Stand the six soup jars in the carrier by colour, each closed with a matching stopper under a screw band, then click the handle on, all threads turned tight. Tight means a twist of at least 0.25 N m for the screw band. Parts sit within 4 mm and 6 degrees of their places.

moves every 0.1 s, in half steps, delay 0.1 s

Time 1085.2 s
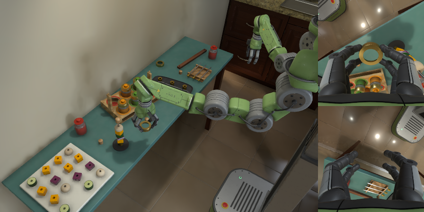C544 R652744616500600499487499401060t518462647i518538647m482538647r482462646e670700543 L487743469500600500414500449039t520526645i518472646m482472645r482527645e562688449

Re498504502 L495392454500398498500e486450484
L495404458500408498500
L496422468500424498500e487454489
L499452478500450498500e487480493
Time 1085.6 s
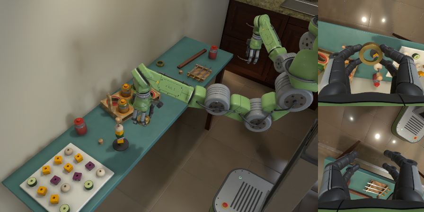C544 R652744616500600499487499401060t518462647i518538647m482538647r482462646e670700543 L486723461500600500465500406039t520526645i518472646m482472645r482527645e561677445

L501478490500476500500e492494497
hold
hold
hold
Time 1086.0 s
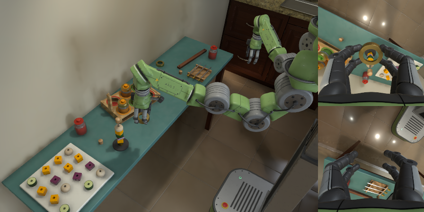C544 R652744616500600499487499401060t518462647i518538647m482538647r482462646e670701543 L486719459500600500481500402039t520526645i518472646m482472645r482527645e559674444

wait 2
B504502500
B510504500
L500500498 B519508500
B527511500
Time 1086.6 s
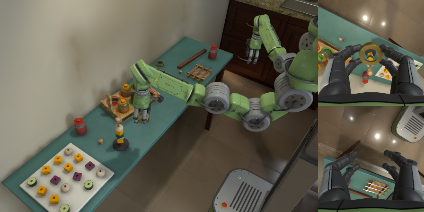C544 R651744616500600499487499401060t518462647i518538647m482538647r482462646e669701544 L485718459500600500480500402039t520526645i518472646m482472645r482527645e558674444

Lt498468486i501546475m501546476r501455476 B535515500
Li501546475m501546476r501455476 B540518500
Li501546475m501546476r501455476 B546520500
Li501546475m501546476r501455476 B550522500
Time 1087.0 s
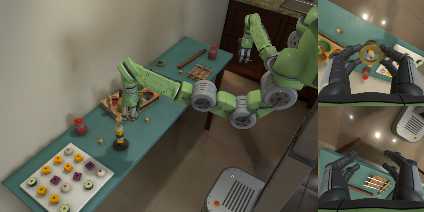C544 R636745619500600499487499401060t518462647i518538647m482538647r482462646e655701547 L470719462500600500480500402039t519527645i518472646m482472645r482527645e544674447

Li501546475m501546476r501455476 B554523500
Li501546475m501546476r501455476 B555524500
Li501546475m501546476r501455476 B557524500
Li501546475m501546476r501455476 B557525500
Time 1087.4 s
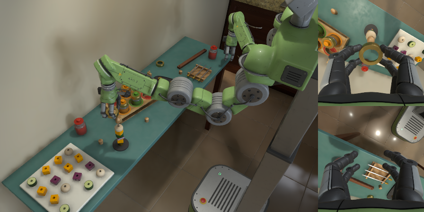C544 R613744624500600499487499401060t518462647i518538647m482538647r482462646e632701552 L447719467500600500480500402039t519527645i518472646m482472645r482527645e521674452

Li501546475m501546476r501455476 B556524500
Li501546475m501546476r501455476 B553523500
Li501546475m501546476r501455476 B549521500
Li501546475m501546476r501455476 B545520499
